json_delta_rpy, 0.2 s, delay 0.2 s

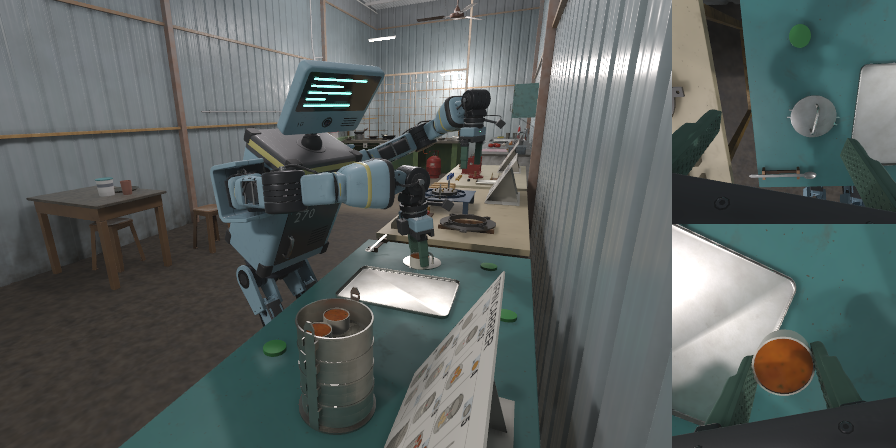R 560 -80 174, 9 11 -99, 79 -61 0, 48. L 499 390 365, -1 0 -100, 0 -100 0, 110. Base. Camera 986 -897 534, -63 72 -28, 76 65 -3

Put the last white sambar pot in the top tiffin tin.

{"right": {"position": {"x": 7.9, "y": -46.2, "z": 13.2}, "rotation": {"roll": 0.0, "pitch": 0.0, "yaw": -5.8}, "grip": 0.35}}
